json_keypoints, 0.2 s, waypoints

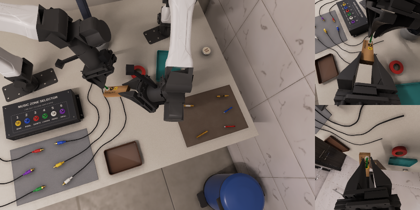R 232 -56 118, 49 28 -82, -80 51 -31, 18. L 292 1 141, -41 -62 -67, -72 67 -18, 33. Camera 559 -65 811, -24 20 -95, 46 89 7
{"right": {"points": [173.0, -89.2, 217.2, 247.5, -65.0, 124.3, 217.2, -46.0, 112.6]}, "left": {"points": [341.3, 75.3, 221.1, 272.5, 18.7, 136.4, 310.7, -17.1, 146.0]}}

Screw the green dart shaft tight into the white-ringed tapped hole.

{"right": {"points": [174.0, -88.5, 220.1, 250.9, -56.3, 131.7, 218.4, -51.4, 113.3]}, "left": {"points": [341.3, 75.3, 221.0, 274.2, 17.3, 136.6, 309.1, -15.4, 145.3]}}
